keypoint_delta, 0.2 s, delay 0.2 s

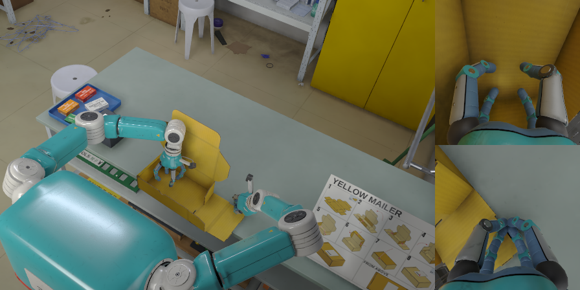R 186 1255 869, -29 82 49, 74 52 -42, 4, tips 0 -9 123, 8 0 124, 0 9 123, -7 0 122. L -75 1252 974, -9 98 -18, 29 -14 -95, 55, tips 0 36 123, 34 0 123, 0 -33 123, -36 0 123. Base. Camera 2072, 6 73 68, 100 -9 0

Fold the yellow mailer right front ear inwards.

R500456481500505493493500496t500500499i499500500m500499500r498500501 L503518506495491477487501499t500500500i512500502m500488503r501500500 B500500500
